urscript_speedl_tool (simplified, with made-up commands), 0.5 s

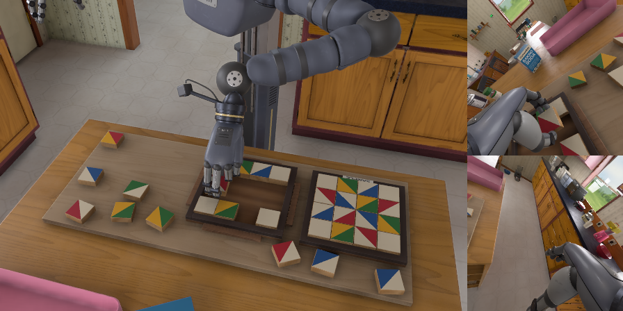R -462 490 1103, 0 100 0, -75 0 -66, 96, tips 15 -12 123, 21 106 124, 4 106 125, -13 107 122, -28 104 102. L -37 672 649, 0 100 0, 20 0 98, 41, tips 15 -19 124, 24 -74 125, 6 -74 125, -10 -43 56, -22 -42 51. Base. Camera 754, 0 68 74, 100 0 0

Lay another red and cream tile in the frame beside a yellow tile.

right: speedl(in_tool([0.000, 0.000, 0.000, 0.00, 0.00, 0.00]), a=5)
right: rq_move(0)
right: set_thumb([0.000, 0.000, 0.000])
right: set_index([0.000, 0.000, 0.000])
right: set_middle([0.000, 0.000, 0.000])
right: set_ring([0.000, 0.000, 0.000])
right: set_little([0.000, 0.000, 0.000])
left: speedl(in_tool([-0.130, -0.066, 0.028, 0.00, 0.00, 0.08]), a=5)
left: rq_move(187)
left: set_thumb([0.000, 0.000, 0.000])
left: set_index([0.000, 0.000, 0.000])
left: set_middle([0.000, 0.000, 0.000])
left: set_ring([0.000, 0.000, 0.000])
left: set_little([0.000, 0.000, 0.000])
set_base([0.000, 0.000, 0.000])
